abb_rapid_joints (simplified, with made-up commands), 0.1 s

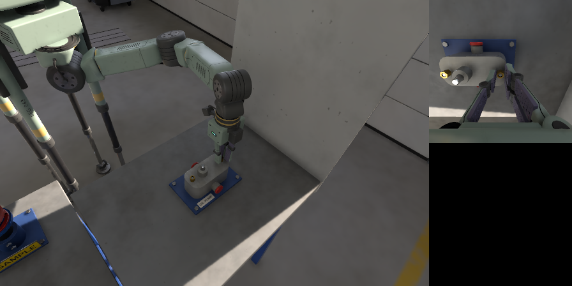R joints -45 103 80 77 80 102 161, 807 56 929, 0 0 -100, 25 97 0, 17. Torso joints 590. Base. Camera 1012 -368 1501, -32 59 -74, 83 55 7
MoveAbsJ [-45.1,102.5,80.1,77.0,79.6,102.3,160.6], v10, fine, tool0;
g_MoveTo 16.8;
Set_torso [589.9];
Set_base [0.0,0.0,0.0];

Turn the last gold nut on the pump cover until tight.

MoveAbsJ [-45.1,102.5,80.2,77.0,79.6,102.3,160.5], v10, fine, tool0;
g_MoveTo 25.8;
Set_base [0.0,0.2,0.0];
